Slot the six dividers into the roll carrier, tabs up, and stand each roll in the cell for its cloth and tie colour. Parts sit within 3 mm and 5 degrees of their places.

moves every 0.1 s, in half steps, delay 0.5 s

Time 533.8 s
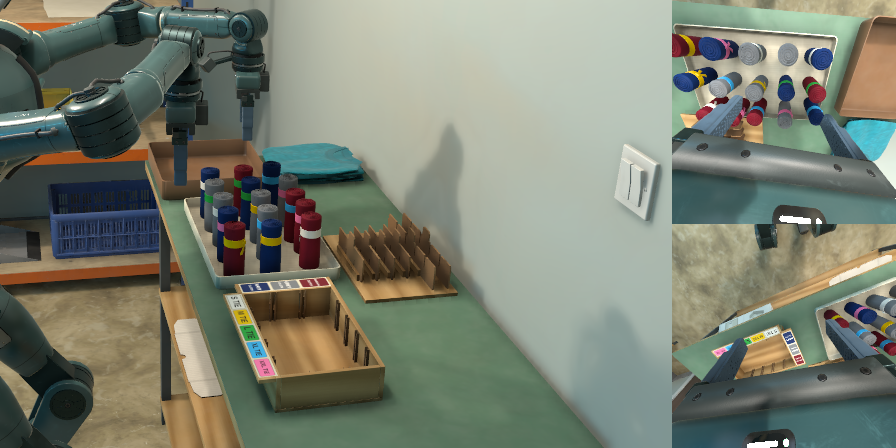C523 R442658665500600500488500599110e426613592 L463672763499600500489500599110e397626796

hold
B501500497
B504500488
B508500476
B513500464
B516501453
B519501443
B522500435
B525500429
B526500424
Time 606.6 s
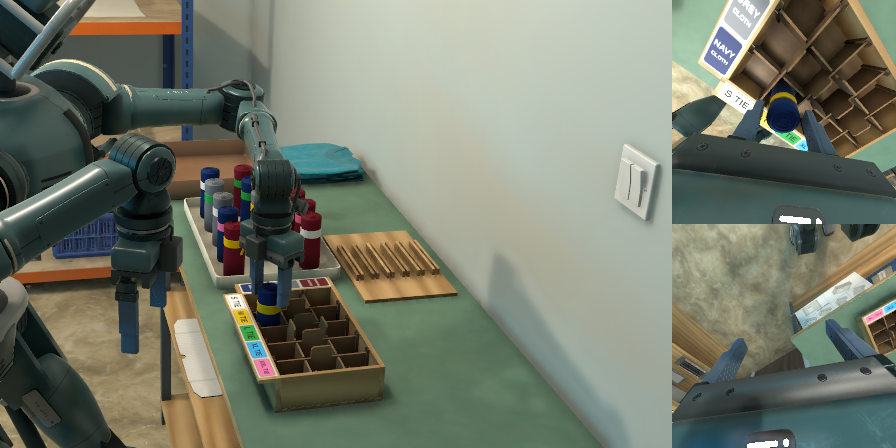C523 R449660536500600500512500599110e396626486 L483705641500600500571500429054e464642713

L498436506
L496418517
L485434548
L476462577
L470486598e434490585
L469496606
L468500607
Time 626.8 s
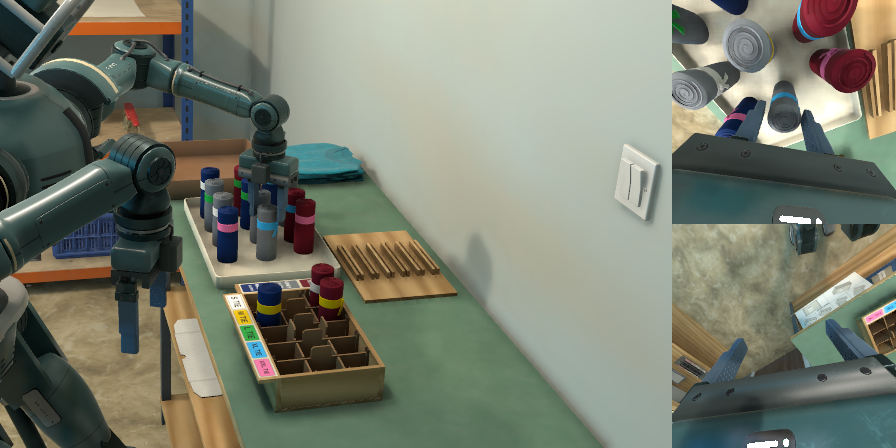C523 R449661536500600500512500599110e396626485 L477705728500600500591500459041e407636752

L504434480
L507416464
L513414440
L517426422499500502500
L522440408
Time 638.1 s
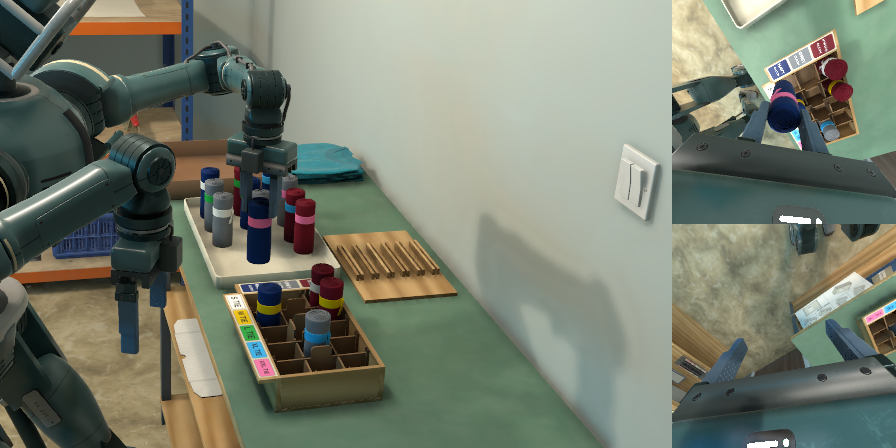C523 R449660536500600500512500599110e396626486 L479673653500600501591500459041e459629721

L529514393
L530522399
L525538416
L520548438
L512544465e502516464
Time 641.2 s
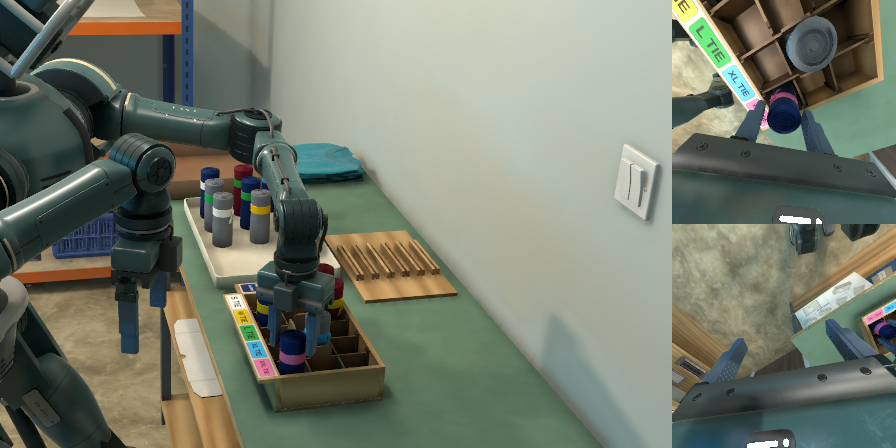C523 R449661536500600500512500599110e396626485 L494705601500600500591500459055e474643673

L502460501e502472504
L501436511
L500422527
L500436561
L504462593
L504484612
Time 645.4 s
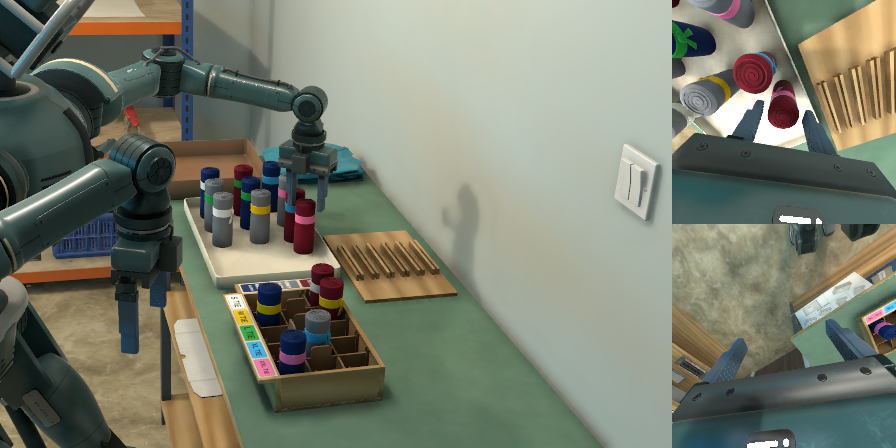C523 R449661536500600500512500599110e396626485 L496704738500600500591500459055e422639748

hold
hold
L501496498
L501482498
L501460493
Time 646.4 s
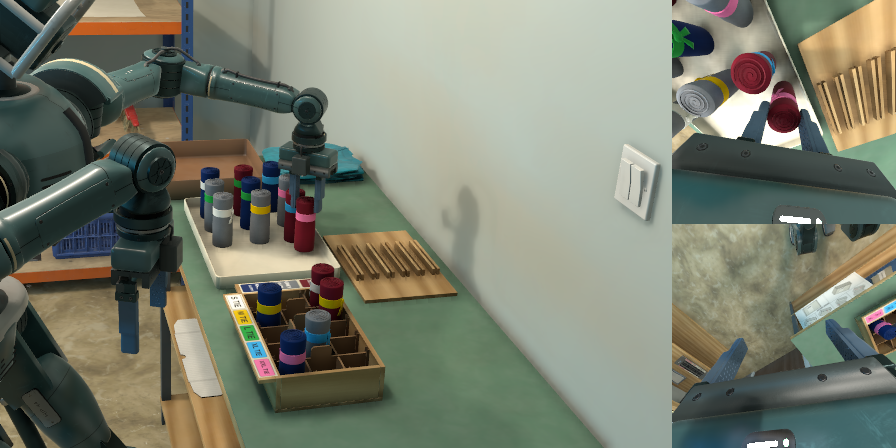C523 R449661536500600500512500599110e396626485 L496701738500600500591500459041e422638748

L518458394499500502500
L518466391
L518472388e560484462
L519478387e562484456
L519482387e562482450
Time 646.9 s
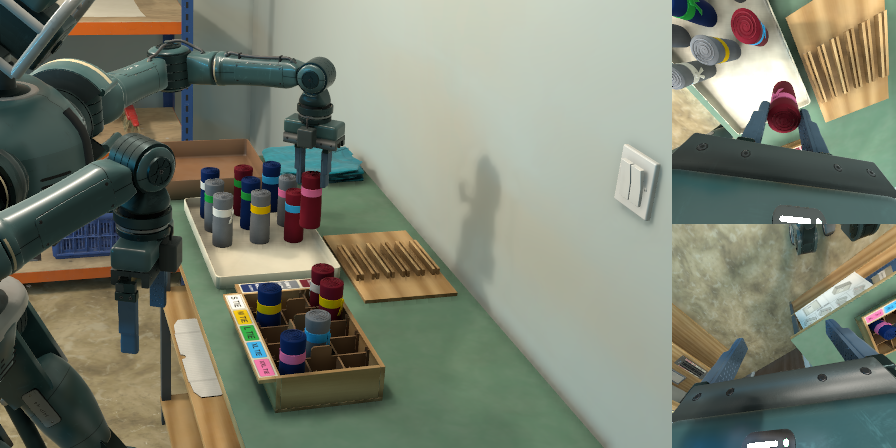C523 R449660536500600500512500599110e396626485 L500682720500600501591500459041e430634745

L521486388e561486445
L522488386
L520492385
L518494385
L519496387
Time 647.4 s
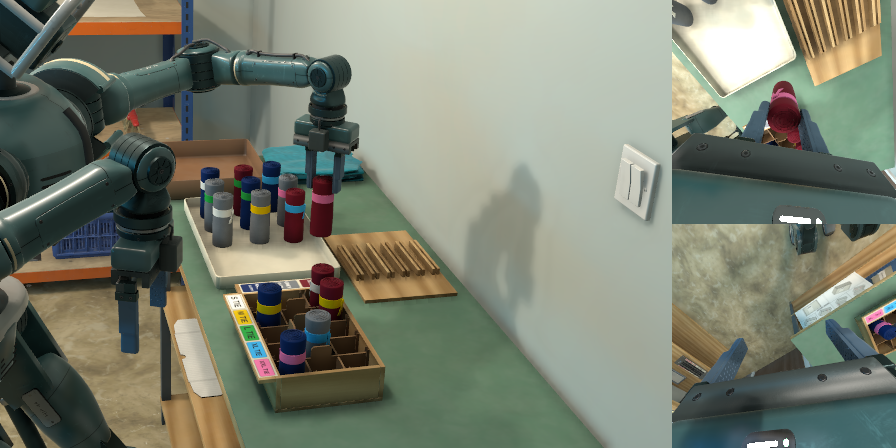C523 R449661536500600500512500599110e396626485 L505675690500600501591500459041e446631734

L519496387
L519498387e545488409
L519500387e539486404
L521504388
L520508385
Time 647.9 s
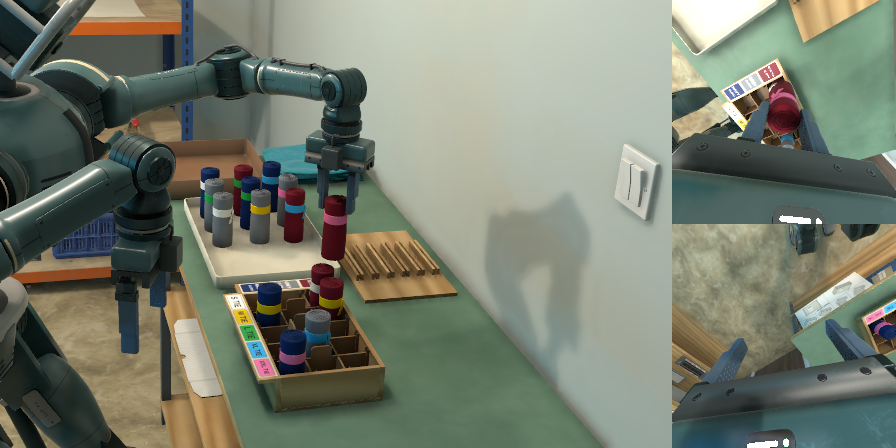C523 R449660536500600500512500599110e396626486 L511673660500600501591500459041e462629716

L521514388
L519520392
L516534408
L512546428
L507546461
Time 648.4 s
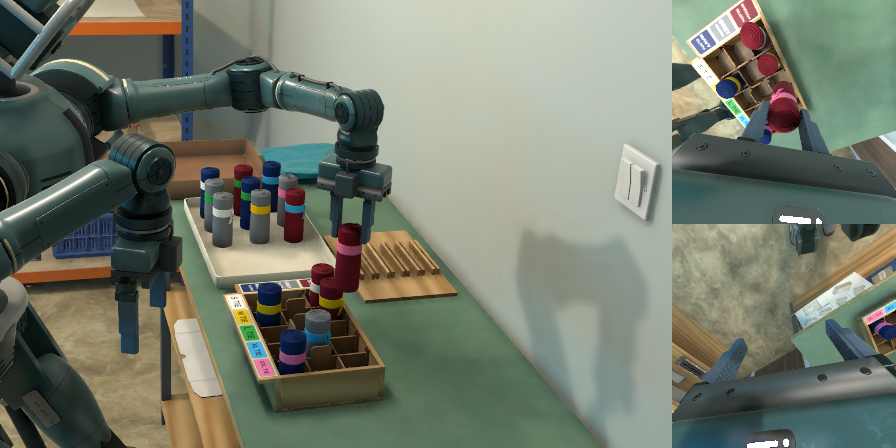C523 R449661536500600500512500599110e396626486 L517674630500600501591501460041e472627689

L503534487
L503520500e501504498
L500510500
L500504500
hold
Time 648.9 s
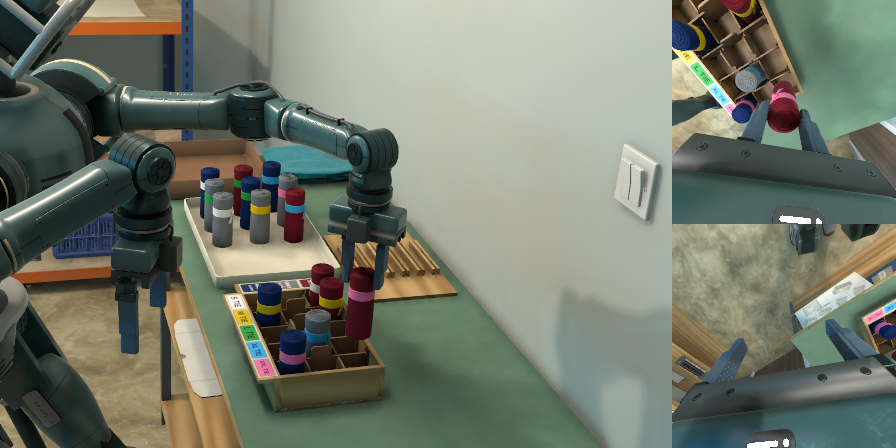C523 R449661535500600500512500599110e396626486 L520683609500600501591500459041e474632667

hold
hold
L500510503
L502526504
L502548504
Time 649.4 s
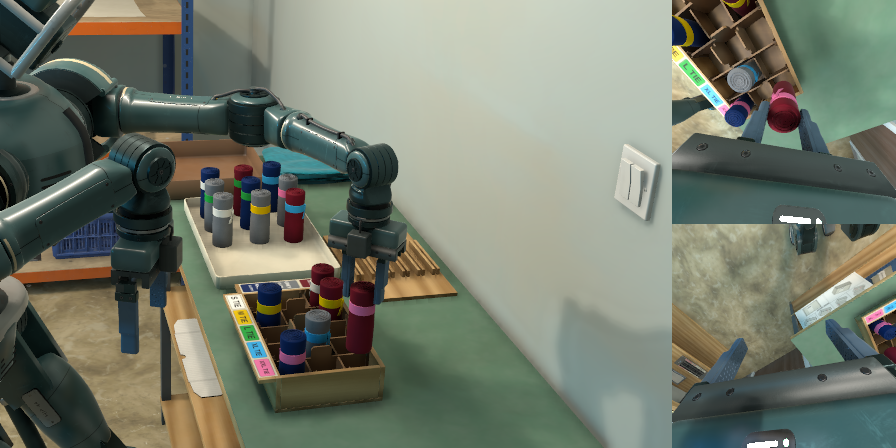C523 R449661536500600500512500599110e396626485 L521686609500600500591500459041e474633667

L502562501
L500568500
L500560500
L500544500
L500526500
L500512500
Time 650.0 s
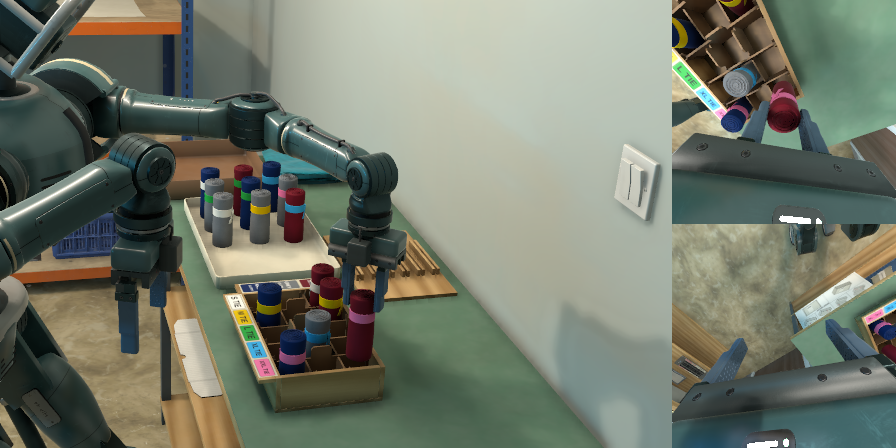C523 R449661536500600500512500599110e396626485 L521693609500600500591500459041e474638668

L500504500
hold
hold
L500502500500500500513
hold
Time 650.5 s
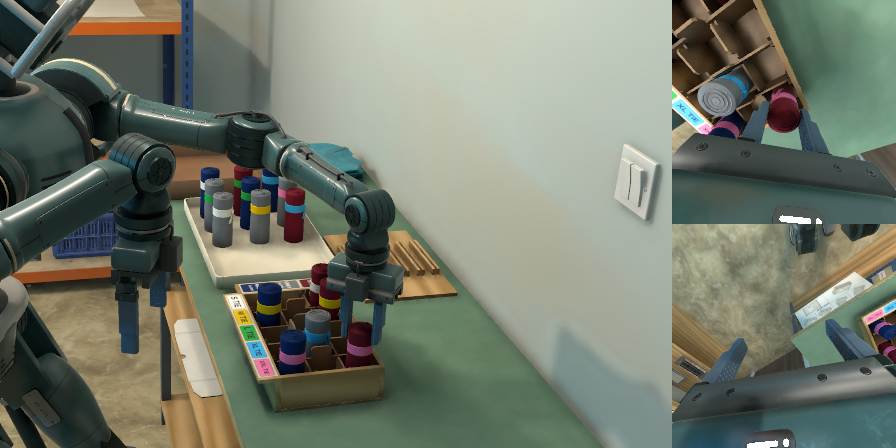C523 R449661536500600500512500599110e396626485 L521705609500600500591500459041e473643667

hold
hold
hold
hold
L500488500
L500470500e503480500
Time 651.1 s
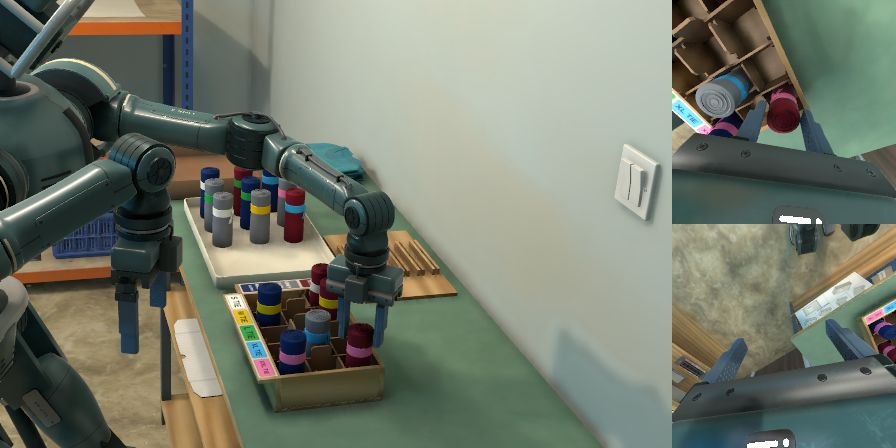C523 R449661536500600500512500599110e396626485 L521705609500600500591500459054e473643667

L498446506e504466511
L491422519e506456529
L479420543e503458564
L465436570
L454458593
L450474603
L449484604
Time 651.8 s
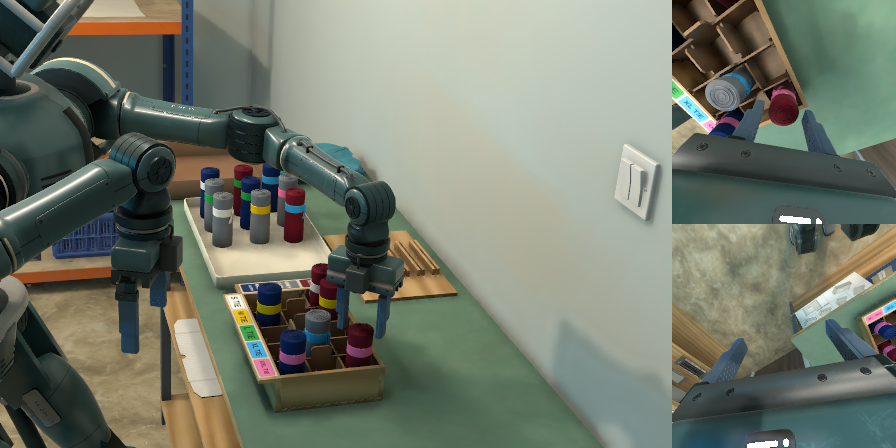C523 R449661535500600500512500599110e396626485 L520697610500600500591500459054e474637670

L448492606e462492613
L448496609
L448500609
L448502606
L448504606
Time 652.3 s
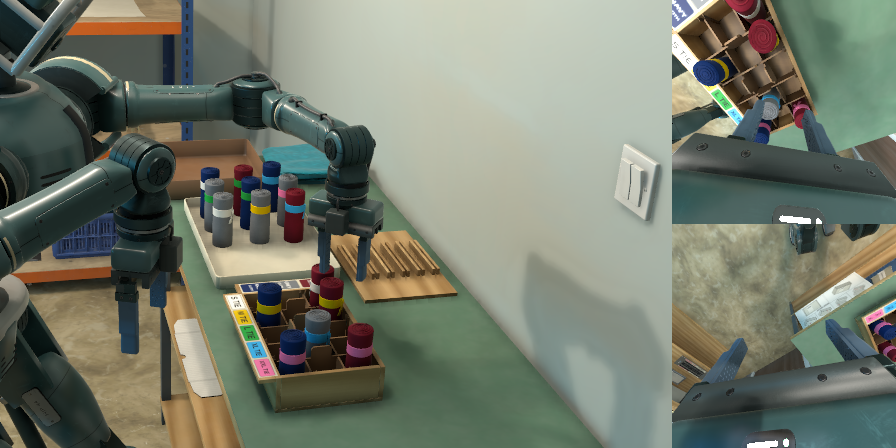C523 R449661536500600500512500599110e396626485 L510683631501600500591499459054e470632698

L449502607
L448502609
L448504609
L448504606
L449504604
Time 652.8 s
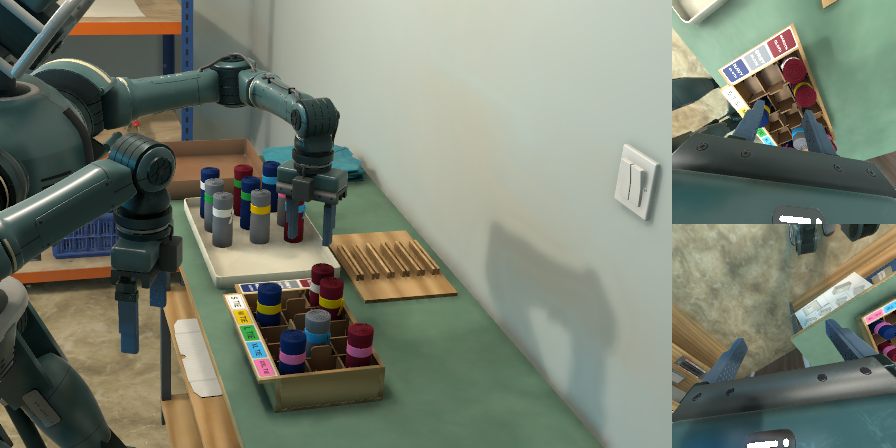C523 R449660536500600500512500599110e396626485 L496682659501600500591499459054e455633725

L449506604
L449508607
L449508607
L448508606
L448512606e395504514
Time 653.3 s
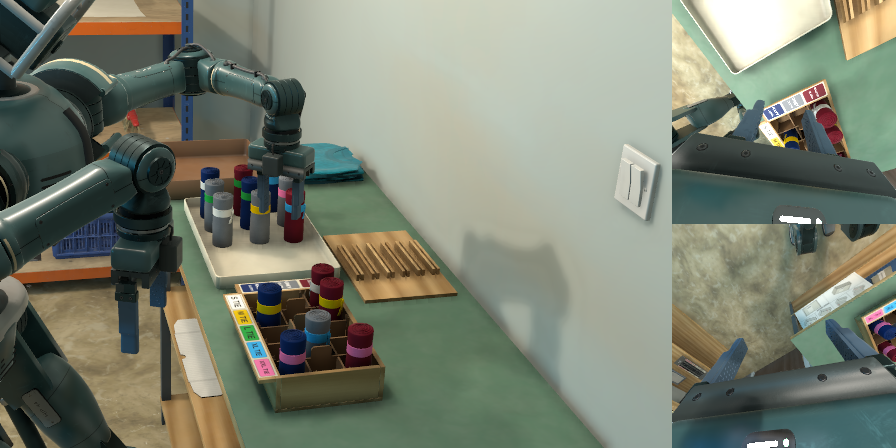C523 R449661536500600500512500599110e396626485 L482683687501600500591499459054e430635745

Re500500500 L449516604e400510506
L450520603
L454524598
L457534589
L469536566
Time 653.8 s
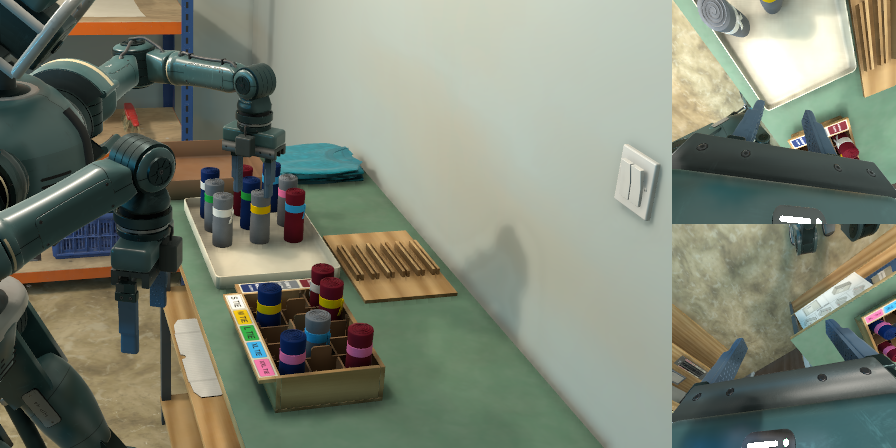C523 R449661536500600500512500599110e396626485 L468685714500600500591500459054e400636752

L483532535
L495524512
L500514503
L500508500
Le500506500
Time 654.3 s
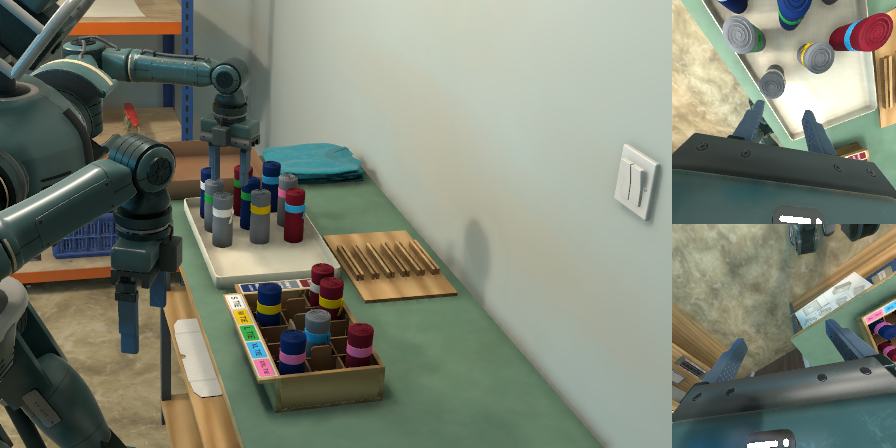C523 R448661536500600500512500599110e396626486 L455692739500600500591500459054e380637751

hold
hold
hold
L500512497
L501524496
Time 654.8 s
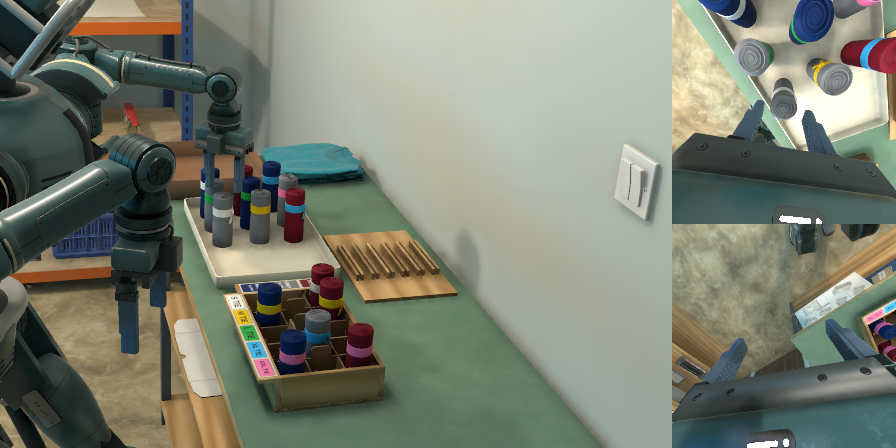C523 R448661536500600500512500599110e396626486 L454697742500600500591500459054e379637750

L500532497
L498532499
L500524500
L500514500
L500508500
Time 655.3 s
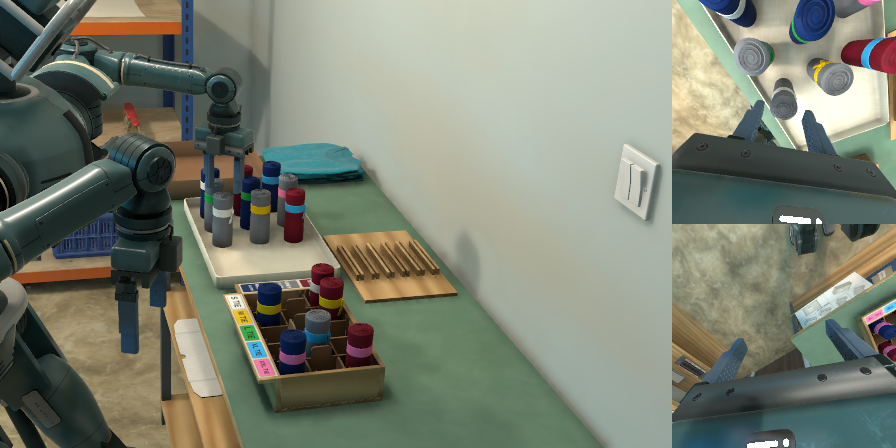C523 R449660536500600500512500599110e396627486 L454698742500600500591500459054e380637751

hold
L500500500
L500498500500500500478
hold
L500500500
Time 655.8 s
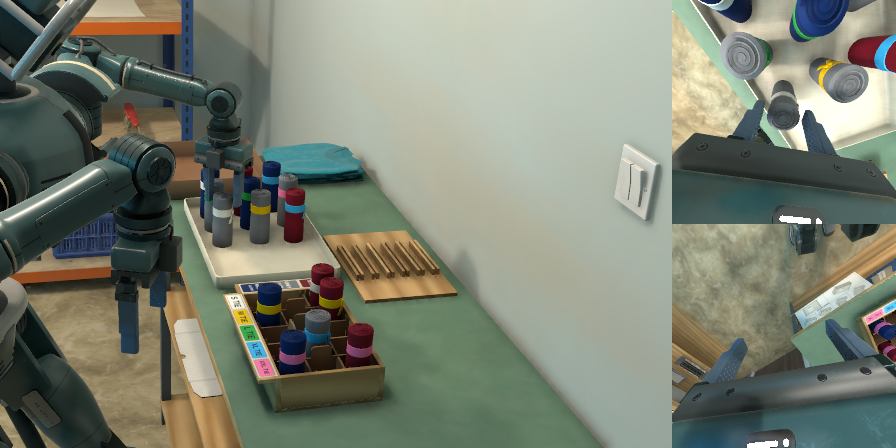C523 R449661536500600500512500599110e396627486 L454704741500600500591500459054e380636751

hold
L500498500
L501482498
L502460491500502500500
L512438471500504500500e511506502
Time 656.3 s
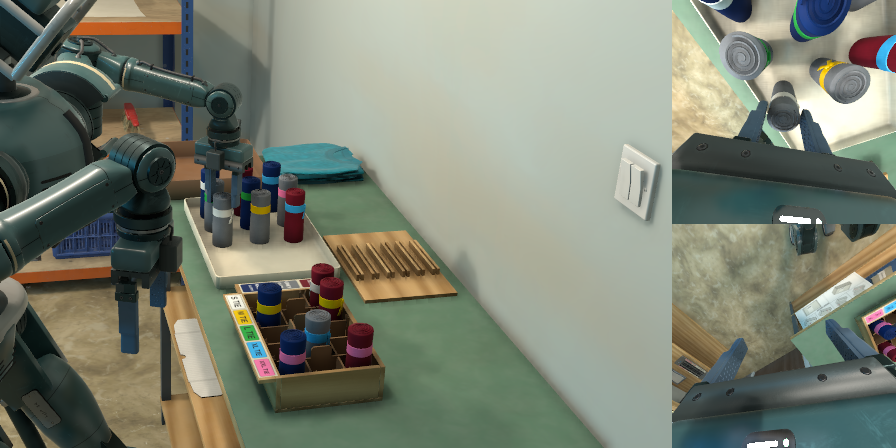C523 R449661536500600500512500599110e396627486 L454704741500600500591500459041e380636751

L525424447500504500500e533506505
L536432422500506500500e557504507
L542448406500506500500
L547464398499506502500
L548472396499506502500
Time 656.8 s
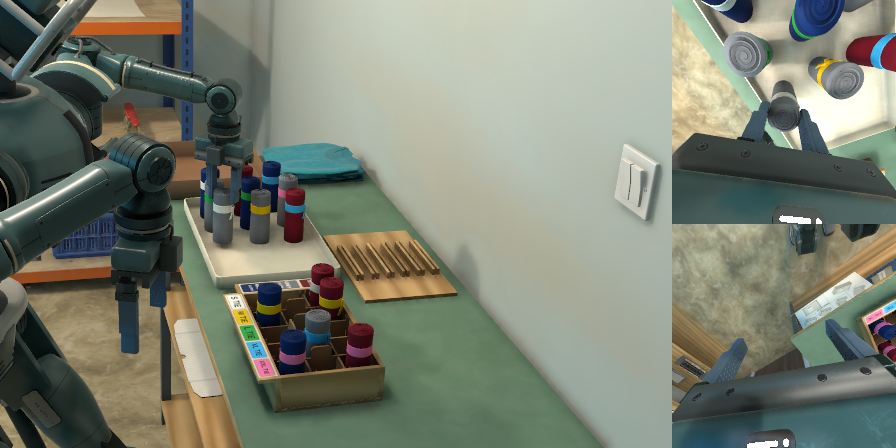C523 R449661536500600500512500599110e396627486 L454699740500600500591500459041e381637751

L548480393
L546486392498504499500
L546492392498506499500
L548494393500506500500
L548496393500506500500e609488451
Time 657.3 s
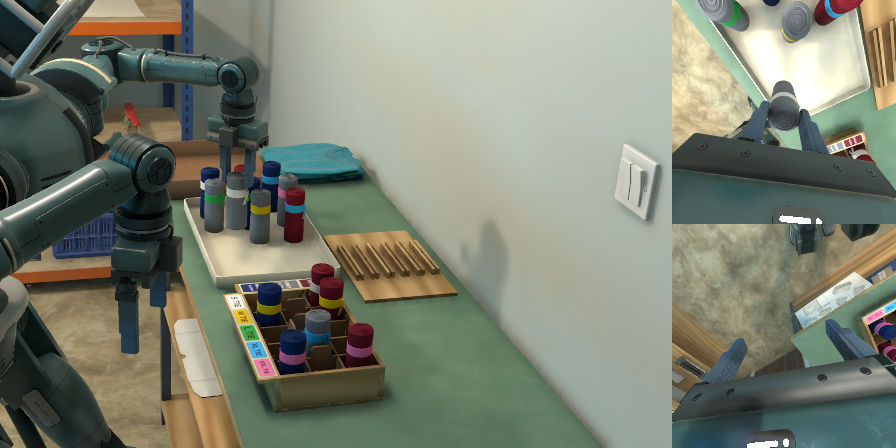C523 R449661536500600500512500599110e396626485 L465684718500600500589500454041e402636752

L548498393
L549498395498504499500
L548500393498506499500
L546502402500506500500
L538506417500504500500
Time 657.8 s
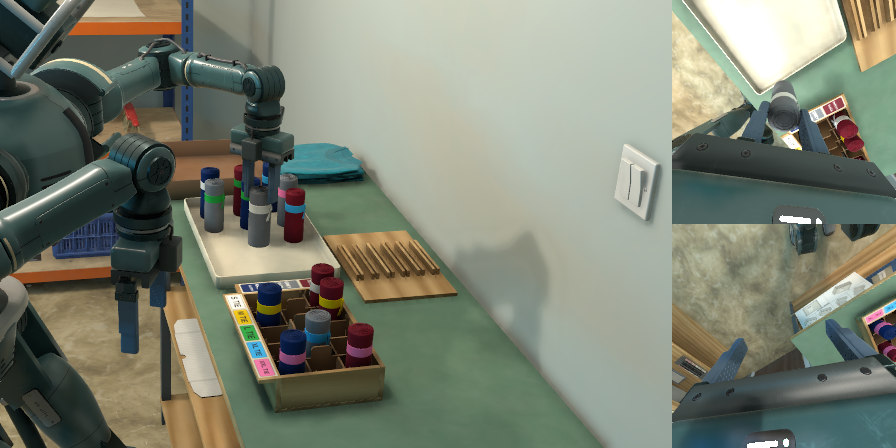C523 R449661536500600500512500599110e396626486 L478681690500600501587501450041e431634744

L523512449
L510518479498502499500
L501516496
L500510500
L500504500
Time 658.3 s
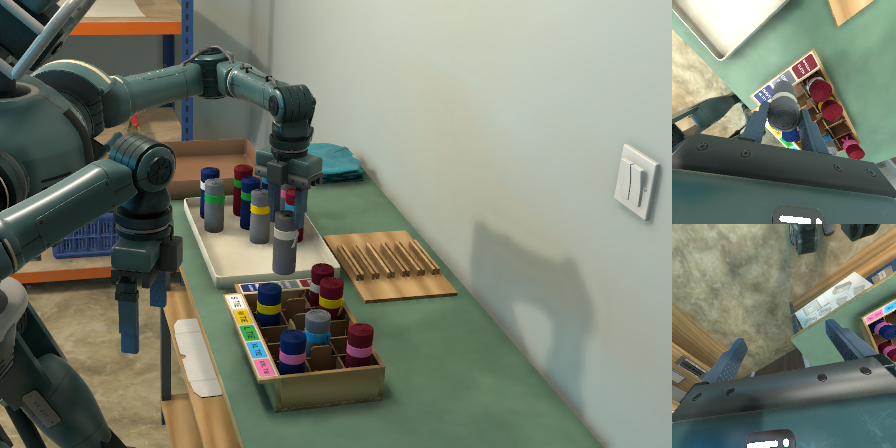C523 R449661536500600500512500599110e396626486 L490682663499600501584501446041e455633726

hold
hold
L500512500
L498526499
L497548500
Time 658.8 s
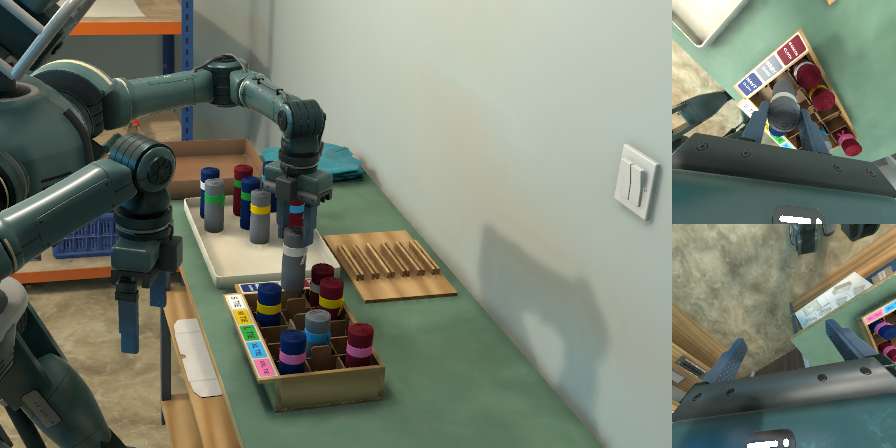C523 R449661536500600500512500599110e396626486 L493685658500600500584500445041e456634724

L500562500e500516500
L500566500
L500560500
L500546500
L502526501
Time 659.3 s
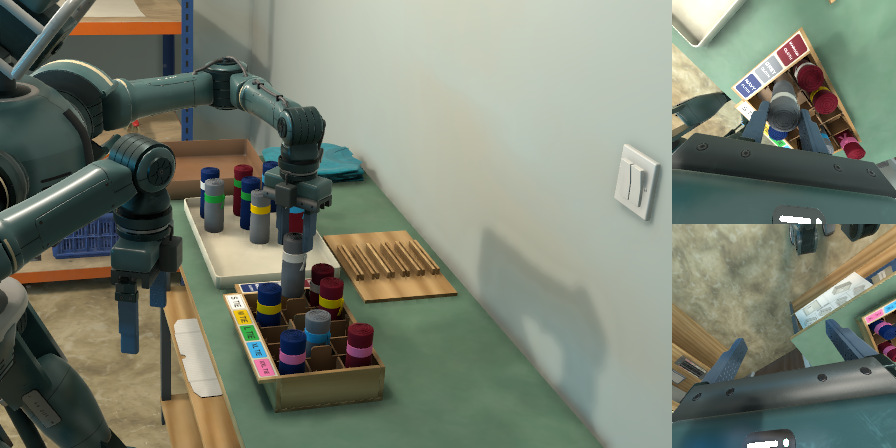C523 R449661536500600500512500599110e396626486 L492691658500600500584500445041e456636724

L500510500
L500504500
hold
L500504500500500500500
L500504500500500500513
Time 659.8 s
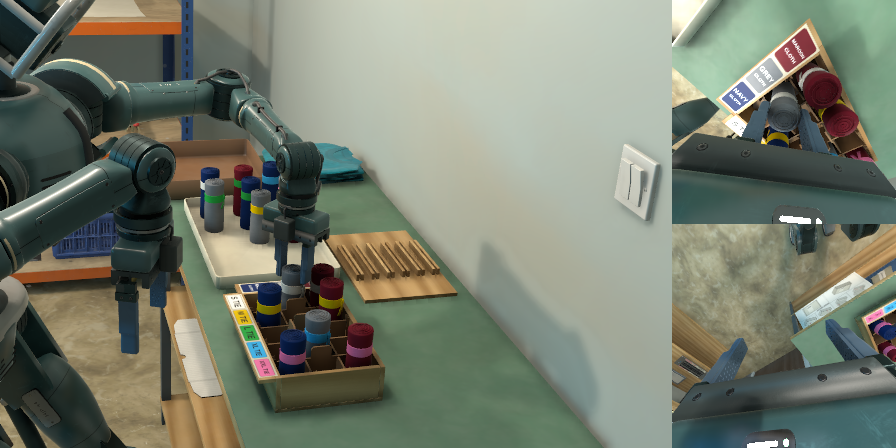C523 R449661536500600500512500599110e396626485 L492704658500600500584500445041e457641724

hold
hold
hold
hold
hold
L500496500
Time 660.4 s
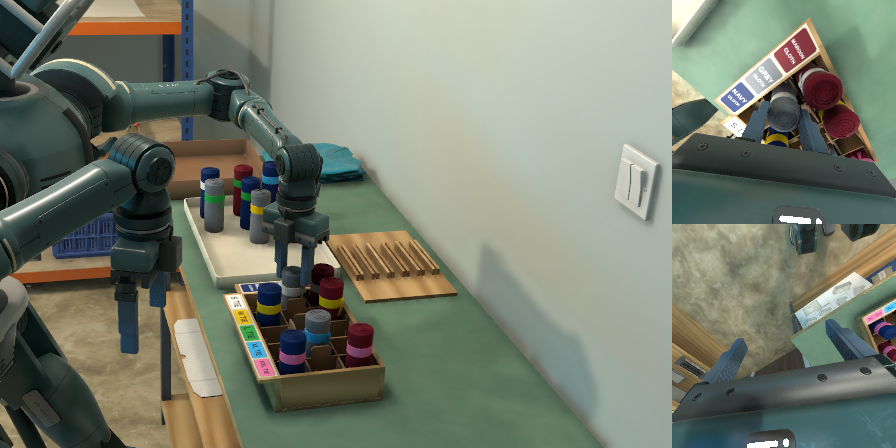C523 R448661536500600500512500599110e396626485 L492704658500600500584500445045e457641723

L500482500
L499466502
L499454507
L497452519
L489466549
L483484581500498500500
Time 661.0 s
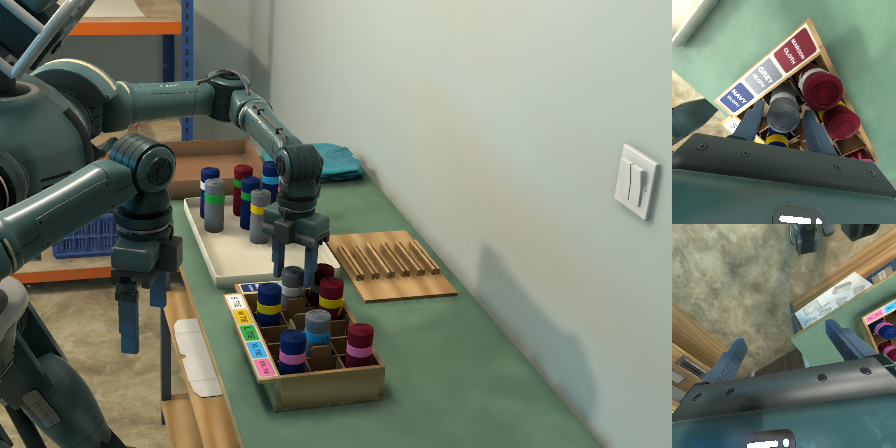C523 R449661536500600500512500599110e396626485 L492703658500600500584500445054e457641724

L479496601
L478500605500498500500
L478500608
L478500608
L478500608502498501500
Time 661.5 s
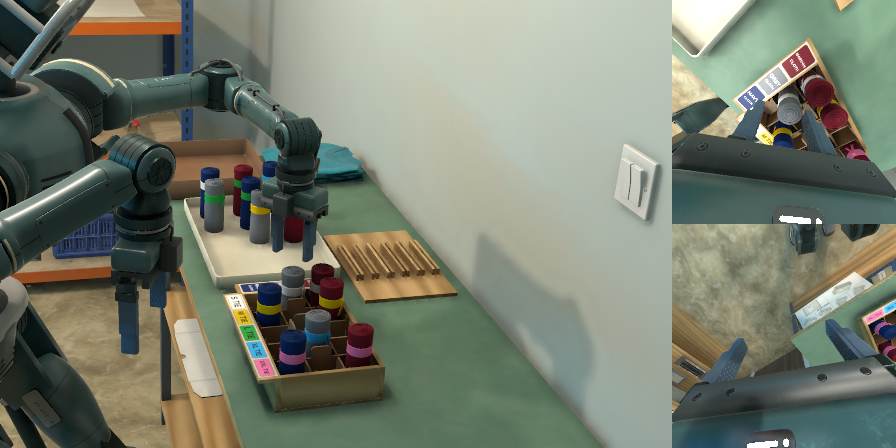C523 R449661535500600500512500599110e396626485 L490694668500600500584500446054e450637731

L478500608
L479500609500498500500
L479502609500498500500
L479502606
L479500606501498498500
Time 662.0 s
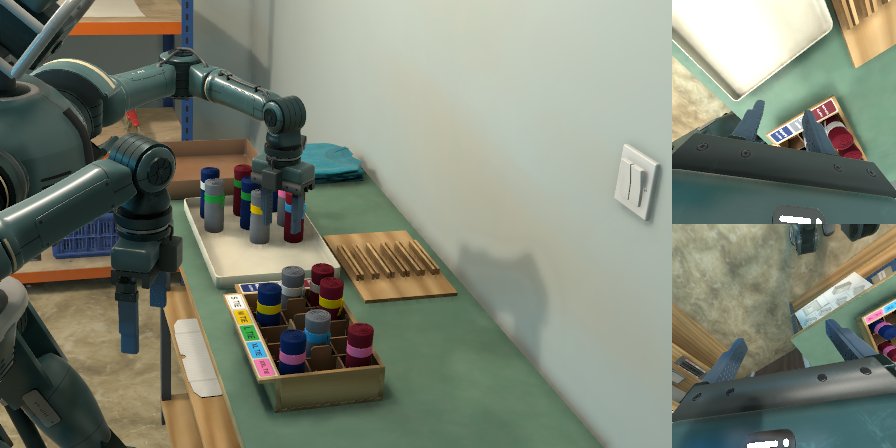C523 R448661536500600500512500599110e396626485 L484694696500600500585500447054e428637746

L478500608
L478502605502498501500
Re500498500 L480504596502498501500e460504503
L483504581
L489506552
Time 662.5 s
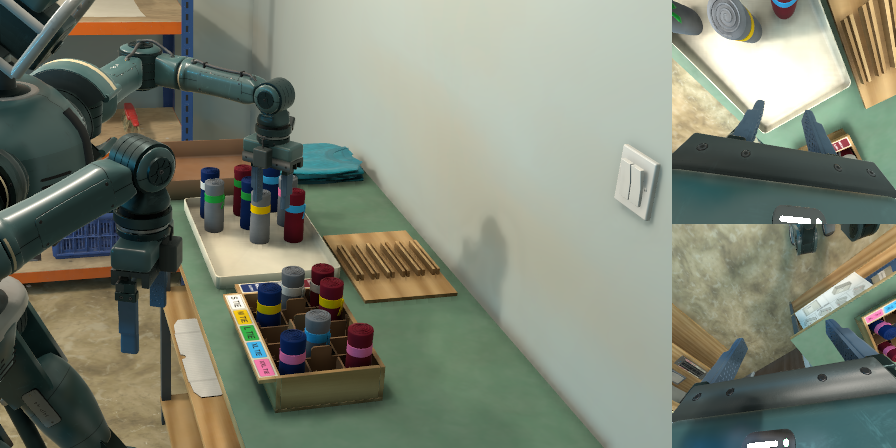C523 R449661536500600500512500599110e396626485 L477694727501600500586499448054e408636752

L493508526
L499508510
L500508503
hold
hold
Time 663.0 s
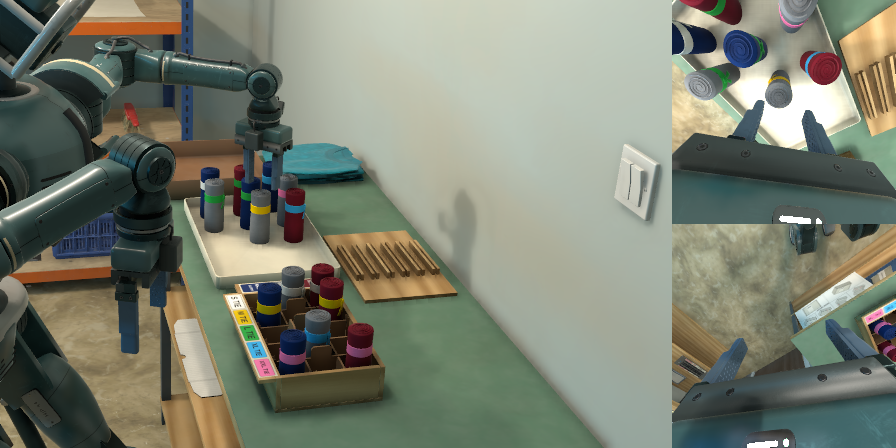C523 R448660536500600500512500599110e396626486 L473695747500600500586500449054e398636752

hold
L500514500
L502528501
L502536501
L500536500
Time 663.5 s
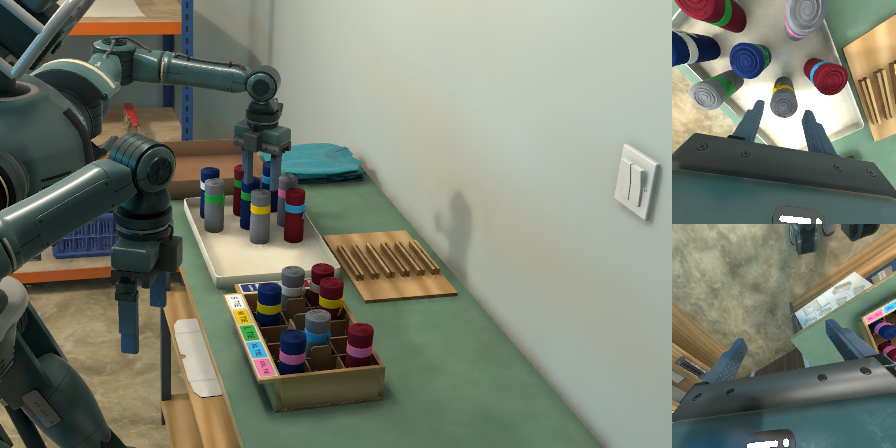C523 R449661536500600500512500599110e396626486 L472696748500600500586500449054e398636752

L500528500
L500518500
L500508500
hold
hold
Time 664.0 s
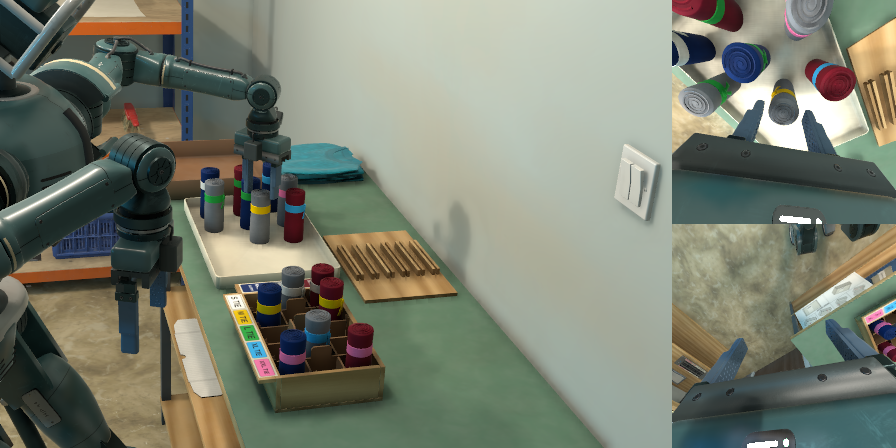C523 R449661536500600500512500599110e396626486 L473703748500600500586500449054e399636752

L500500500500498500478
hold
L500500500500500500500
hold
L500496500
L501480498
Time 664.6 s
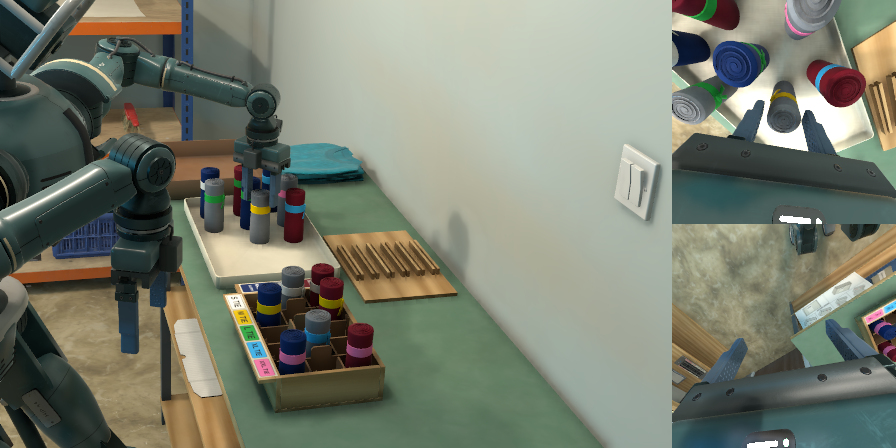C523 R449661536500600500512500599110e396626486 L473705748500600500586500449053e399636752

L502458494
L503430481
L506408466
L512406444
L517418422
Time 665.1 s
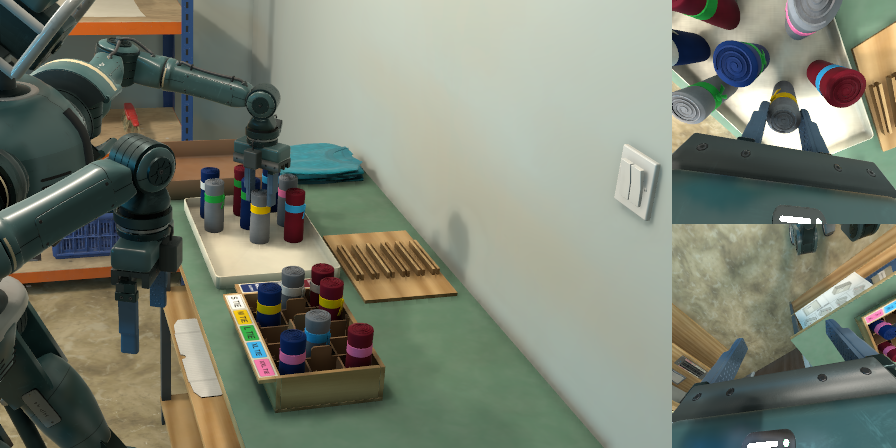C523 R449661536500600500512500599110e396626486 L473704748500600500586500450040e399636752

L520434406
L521448399
L522460392
L523468388
Re500502500 L525476386497500500500e578488478
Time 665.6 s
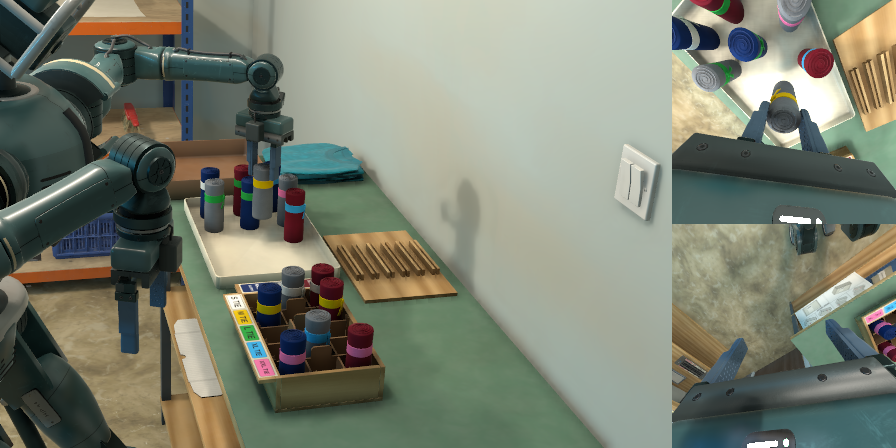C523 R448661536500600500512500599110e396626486 L475685739500600501586500450040e402635752

L525482386e577484472
L523486388
L523492385
L523494385
L525496386
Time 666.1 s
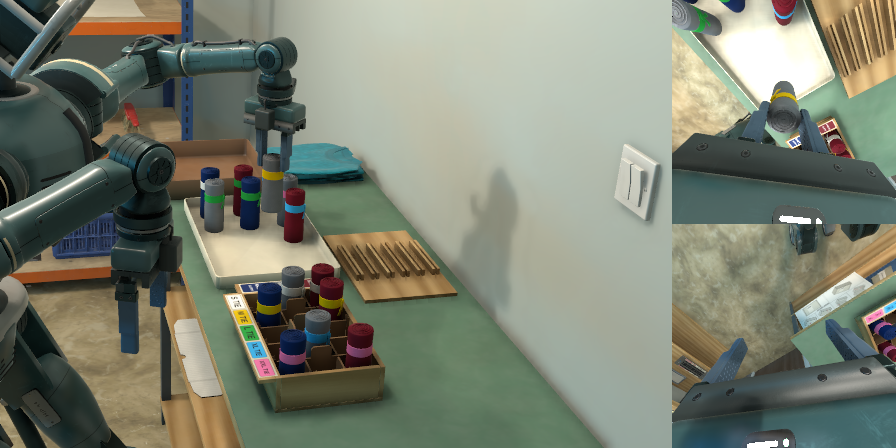C523 R449661536500600500512500599110e396626486 L482672708500600501586500450040e421634748

L525498386
L526500385500500500500e578486425
L523504385e571486421
L522506389e564488418
L520512406
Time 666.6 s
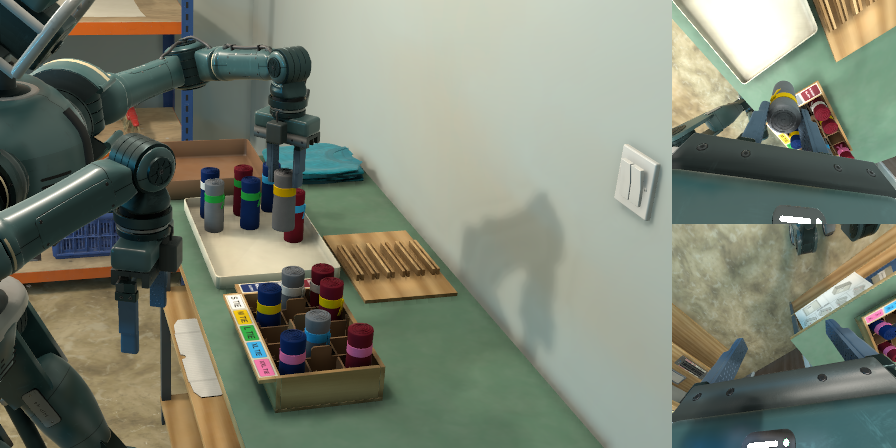C523 R449661536500600500512500599110e396626485 L488670682500600500586500450040e443631736

L516522429
L510546461
L503564487
L500558500
L499538502
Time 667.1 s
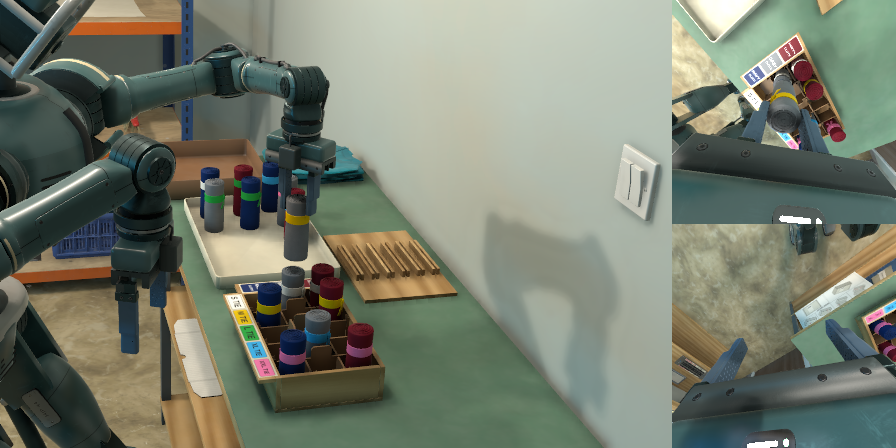C523 R449660536500600500512500599110e396626485 L494671652500600501586500450040e462629716

L500520500
L500512500
hold
hold
hold
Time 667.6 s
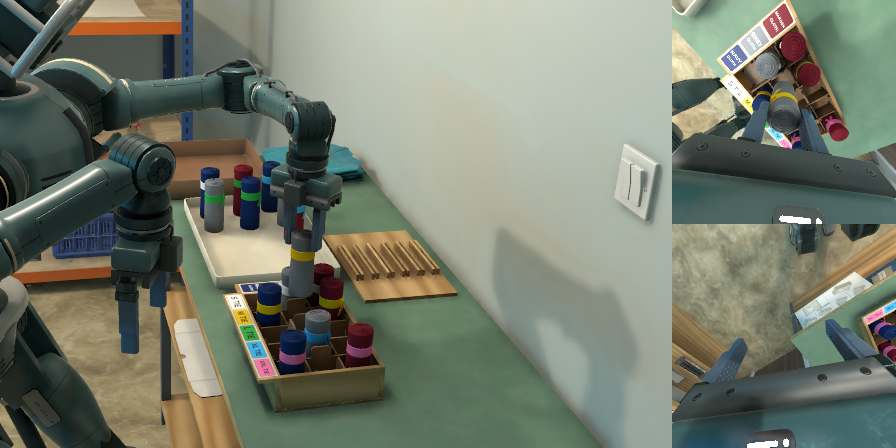C523 R449661536500600500512500599110e396626485 L496683645500600500586500450040e464634712

L502512501
L502526501
L502550501
L500566500
L500570500e499522502
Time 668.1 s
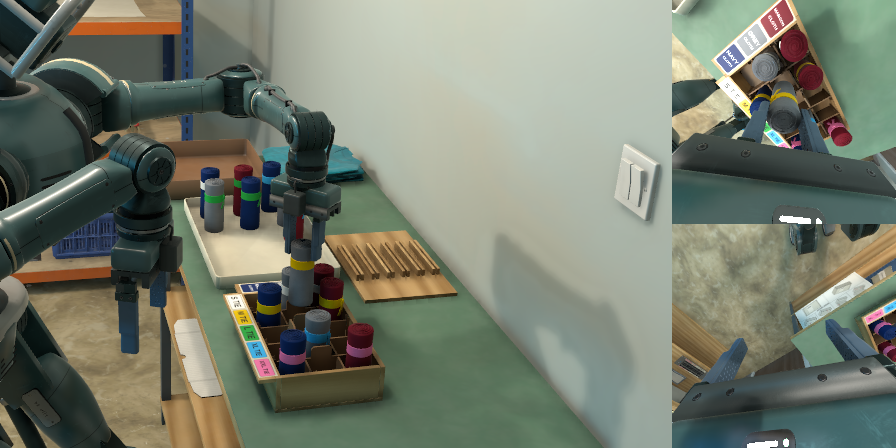C523 R449661536500600500512500599110e396626485 L496685645500600500586500450040e464635713

L500562500
L500544500
L500528500
hold
L500504500
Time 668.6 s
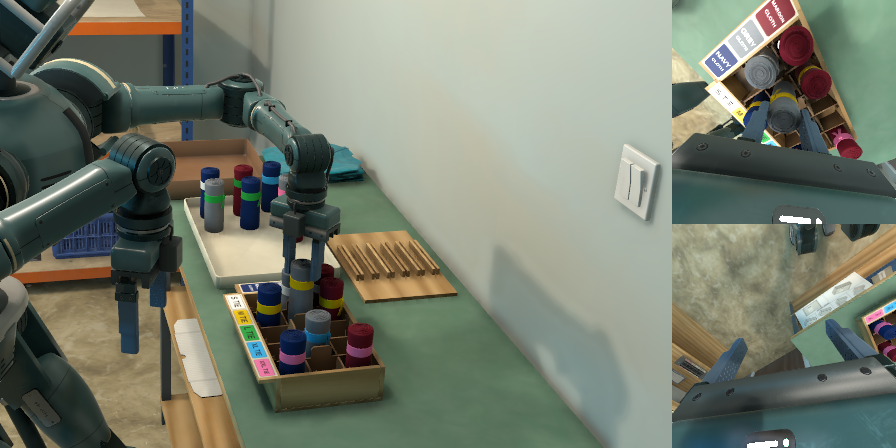C523 R448661536500600500512500599110e396626485 L496700645500600500586500450040e464641713

hold
hold
L500504500500500500514
hold
hold
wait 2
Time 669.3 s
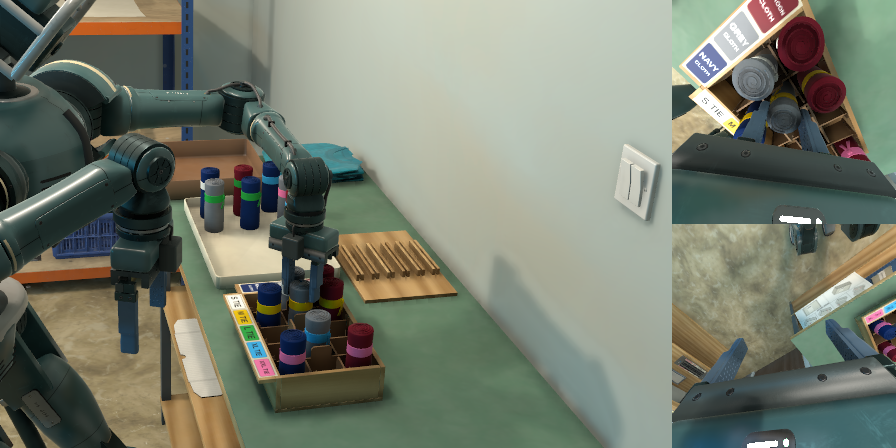C523 R448661536500600500512500599110e396627486 L496705645500600500586500450040e464643712

hold
L500488500
L500470500
L500448500
L499430502
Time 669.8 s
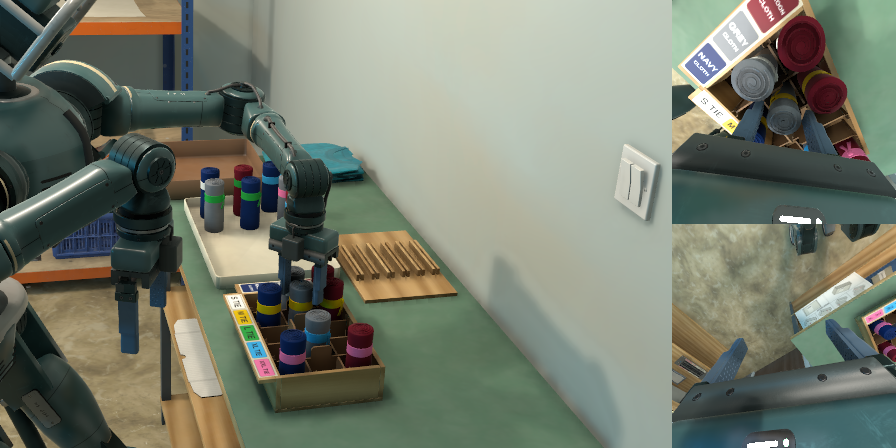C523 R449661536500600500512500599110e396627486 L496705645500600500586500450054e464643712

L499436520
L498464551
L497486582
L496496605e446492575
L495498615
L497500616
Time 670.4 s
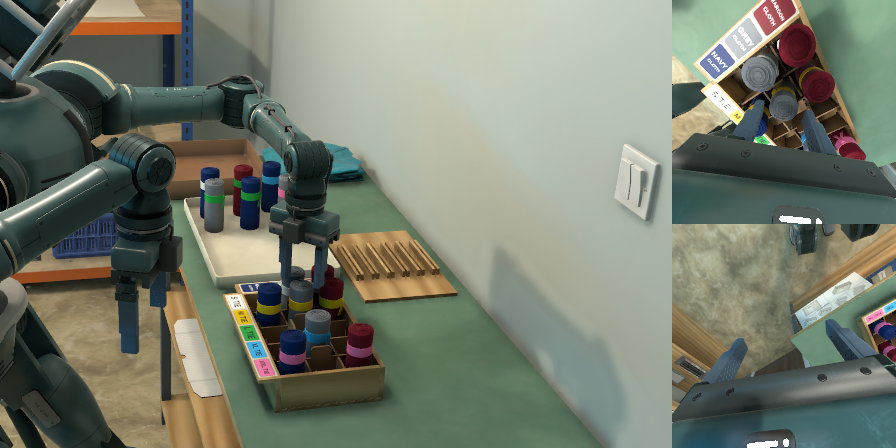C523 R449661535500600500512500599110e396627486 L496692646501600500586500450054e463638714

L497502616
L495500618
L495500618
L495500618
L497502616
